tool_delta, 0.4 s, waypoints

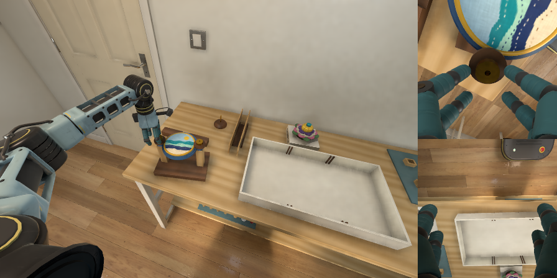R 426 311 35, 0 100 0, -94 0 34, 112, tips 19 -66 131, 19 66 131, -19 66 131, -19 -66 131. L -220 502 497, 0 100 0, 21 0 -98, 38, tips 19 27 131, 19 -27 131, -19 -27 131, -19 26 131. Base. Head 20 46. Camera 681, 0 72 70, 100 0 0

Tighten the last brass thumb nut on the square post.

R500500500500500500500 L509516500499500381501t500500500i500499500m500500500r500501500 B499500501 E500500
